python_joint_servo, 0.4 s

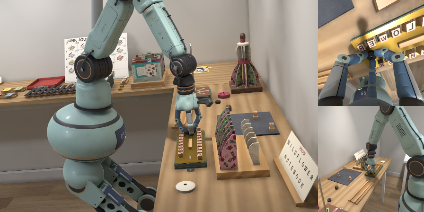R joints 24 22 120 9 30 108, 357 -170 36, 0 1 -100, -76 -65 0, 17, tips 0 -17 146, 20 5 146, -8 9 145. Torso joints 228. Base. Camera 525 -1549 604, -18 93 -31, 98 16 -11
arm.servo_j([0.421, 0.393, 2.086, 0.151, 0.518, 1.893])
arm.gripper.move(0.017)
arm.move_thumb(0.000, -0.017, 0.146)
arm.move_index(0.020, 0.005, 0.146)
arm.move_middle(-0.008, 0.009, 0.145)
torso.move(0.228)
base.move(0.000, 0.000, 0.000)

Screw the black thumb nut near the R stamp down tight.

arm.servo_j([0.429, 0.393, 2.086, 0.154, 0.518, 1.922])
arm.gripper.move(0.024)
arm.move_thumb(0.001, 0.014, 0.127)
arm.move_index(-0.022, -0.006, 0.116)
arm.move_middle(0.016, -0.017, 0.119)
